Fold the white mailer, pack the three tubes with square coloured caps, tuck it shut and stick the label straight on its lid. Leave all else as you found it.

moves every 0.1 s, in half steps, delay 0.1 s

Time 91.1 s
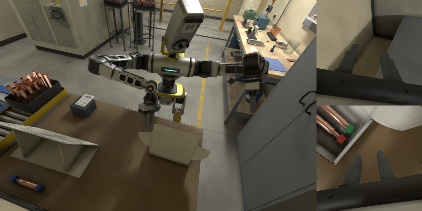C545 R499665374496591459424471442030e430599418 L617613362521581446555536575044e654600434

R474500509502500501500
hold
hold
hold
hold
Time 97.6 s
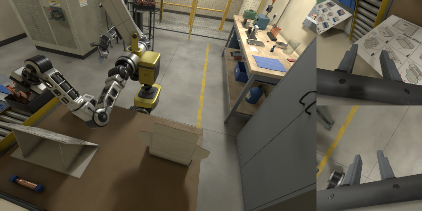C545 R388665541459591510456470585030e444600597 L365614367431572508572569492044e442633357

L543514388539474511500e546534504
L547518391539472511500e534536507
L548522392539470511500e527530507
L552526397536468504500e532512503
L557528400533462495500e533496499
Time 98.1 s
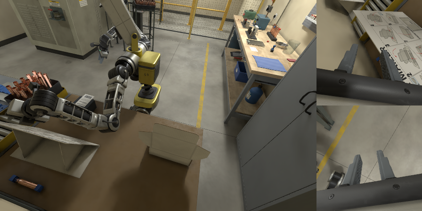C545 R388665541459591511456470585030e444600597 L378619336422561514561570536044e453642358

L562532404530452479500e536474494
L564538408527446465500e539454491
L567540410525444459500e531444491
L569542411526444457500e516440492
L570544413526444457500
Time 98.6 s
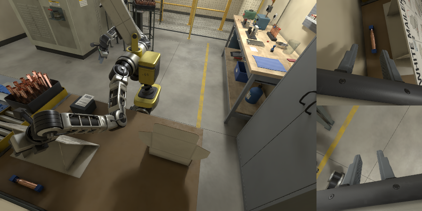C545 R388665541459591511456470585030e444600597 L395629311436577499548541578044e462635357

L567542420524448460500
L542528452513466475500
hold
hold
L497500500
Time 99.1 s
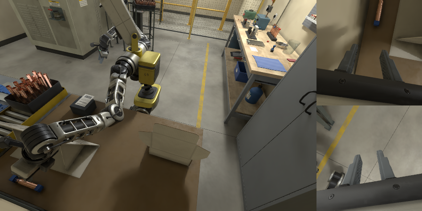C545 R388665541459591511456470585030e444600597 L407636297456590494528520594044e460624355

L498502499
R500506500e500508500 L500508500e497506500
R500518500e500520500 L500518500e497518500
R500532500e500532500 L499530502e497530500
R500542500e500538500 L499542502e500538500
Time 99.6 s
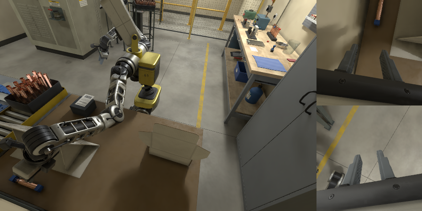C545 R388666541459591511456470585030e444602597 L407638297456590494528520594044e460626355

R500550500e497544500 L500552500e504544501
R500544500e498540499 L500544500e503540500
R500538500e500538500 L500536500e498536499
R500534500e500536500 L500534500e497534500
R500534500e500534500 L500534500e500532500
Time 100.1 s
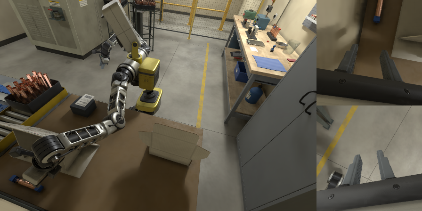C545 R388679541459591511456470585030e444613597 L407651297456590494528520594044e460637355

R500534500e500534500 L500534500e500532500
R500532500e501532498 L500532500e498532499
R500538500e500538500 L500538500e498536499
R500538500e500538500 L500538500e498538499
R500536500e500538500 L500536500e498536499
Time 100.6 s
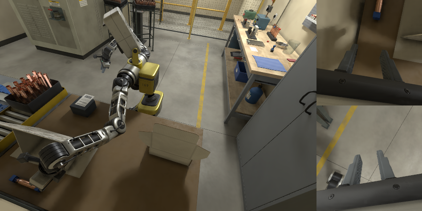C545 R388688541459591511456470585030e443623597 L407659297456590494528520594044e460647355

R500536500e500536500 L500536500e498536499
R500536500e500536500 L500536500e498534499
R500534500e500534500 L499534502e498534499
R500534500e500534500 L499532502e500532500
R500534500e500534500 L500532500e500532500
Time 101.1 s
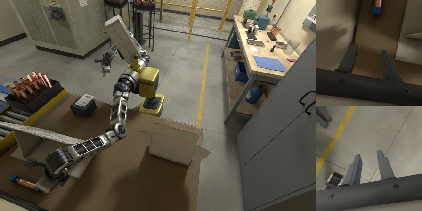C545 R388698541459591511456470585030e443633597 L407669297456590494528520594044e460657355

R500526500e503530500 L501526498e496528499
R500514500e504520501 L500516500e493520500
hold
hold
R500500500
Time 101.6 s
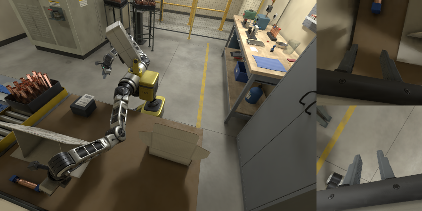C545 R388703541459591510456470585030e444639597 L406675297456590494528520594044e459663355

hold
hold
L483514503502500504500
L457536508503498512497
L439552513503498520500
L433552514505498521500
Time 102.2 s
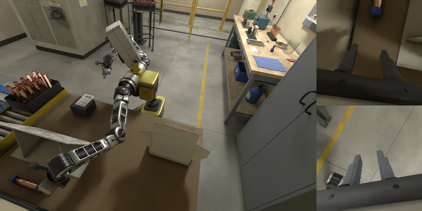C545 R388703541459591511456470585030e444639597 L402678298453588494526520594042e459666355

L430548511507498527500
L427546509508496537500
L434544507508496537500
L445540508505498531500
L459534510503498520500
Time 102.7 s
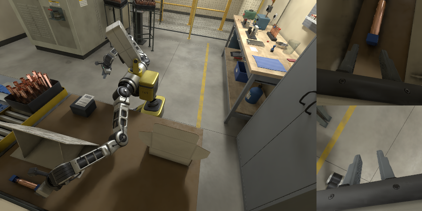C545 R388703541459591511456470585030e444639597 L384692301431572498518521596041e460678357

L471526509
L481520506500500503500
L488514503500500500460
L494510501500500500500
hold
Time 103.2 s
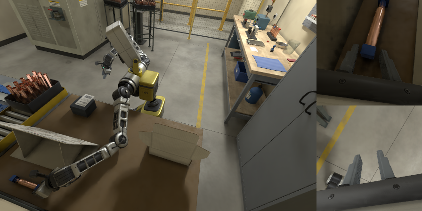C545 R388703541459591511456470585030e444639597 L376698303425566498515521597036e460683359

hold
L500504500
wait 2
L500492500
L501478498
L504458501503502500500
L512446501506504502500
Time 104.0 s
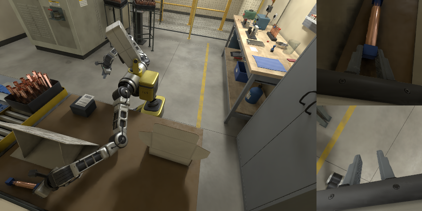C545 R388703541459591511456470585030e444639597 L376697303425566498516521597025e459682358

L526436501509506501500
L543434502512506501500
L558434505512506501500
L570438506510506503500e502484494
L578442504510508503500e505480496
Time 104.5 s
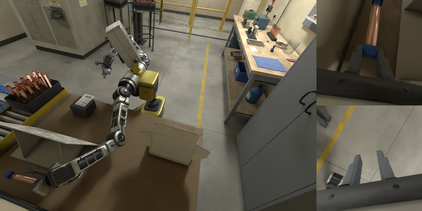C545 R388703541459591511456470585030e444639597 L385680303425566507520512597025e458674356

L576448503510506500500
L549468503506504499500
hold
hold
L500500500
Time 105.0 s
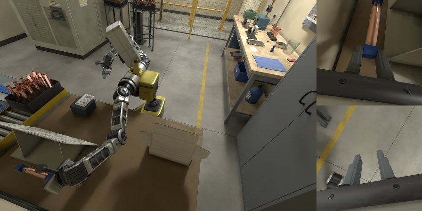C545 R388703541459591511456470585030e444639597 L400669304425565515525506597025e460670356

L500498500
R500492500 L500492500
R500480500e500482500 L500482500e500482500
R500468500e500466500 L500468500e500468500
R500460500e500458500 L500456500e500458500
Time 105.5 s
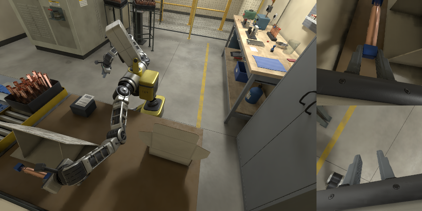C545 R388700541459591511456470585030e444637597 L399666304425565515525506597025e459668356

R500452500e503456500 L500448500e497454498
R500454500e502460501 L500454500e498458499
R500458500e502462501 L500460500e498460499
R500464500e500462500 L500462500e500464500
R500466500e500464500 L500464500e500466500
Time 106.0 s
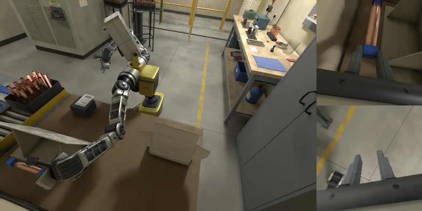C545 R388689541459591511456470585030e444626597 L400655304425565515525506597025e459656356

R500466500e500466500 L500466500e500466500
R500466500e500466500 L500466500e500466500
R500466500e500466500 L500466500e500466500
R500468500e500466500 L500466500e500466500
R500468500e499466502 L500466500e502468501
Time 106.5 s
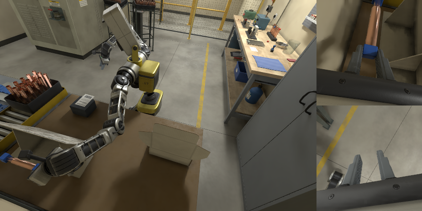C545 R388680541459591511456470585030e444617597 L400646304425565515525506597025e459647356

R500464500e499464502 L500462500e502464501
R502460501e500460500 L500460500e500460500
R502458501e500458500 L502458501e500460500
R500462500e500458500 L500460500e502460501
R500470500e497464500 L500468500e504466501
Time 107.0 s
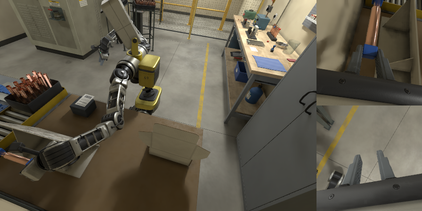C545 R388669541459591511456470585030e444606597 L400635304425565515525506597025e459637356

R500482500e497476500 L500482500502500501500e503478502
hold
hold
hold
hold
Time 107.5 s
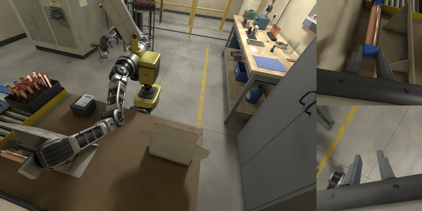C545 R388665541459591511456470585030e444601597 L400631304425564515525506597025e460632356

hold
L471482541487520515500
L440468583475540529500
L429464599472548532500
L433466600474550533500
L436468599474550533500
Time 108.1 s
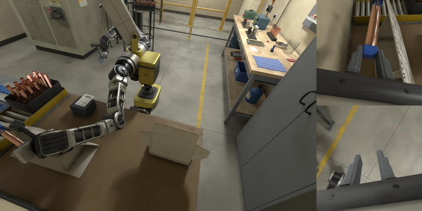C545 R388665541459591511456470585030e444601597 L389626318420555525544525586025e459638357

L438472601474550533500
L441474603474550533500
L448478603473548530500
L454484605472544522500
L460490607469540512500e475492497
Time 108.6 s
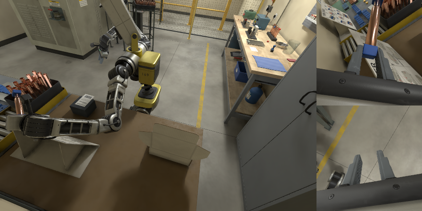C545 R388665541459591511456470585030e444601597 L375620343422542547563556554025e454643358

L466496609465534497500e472478495
L472502611461528486500e469462492
L478508612461524482500e469456492
R500500500 L486514613461524482500e465454494
L490520613460524481500e458448497
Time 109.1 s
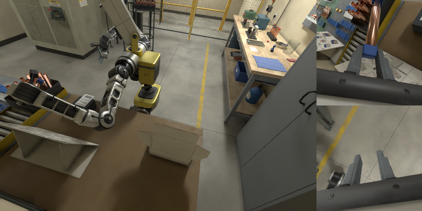C545 R388665541459591511456470585030e444601597 L365619375442562553576565507025e447636357

L494522614460522481500e449444503
L498526616462522480500
L502528617461524482500
L506534618460524481500
L508534619462524480500
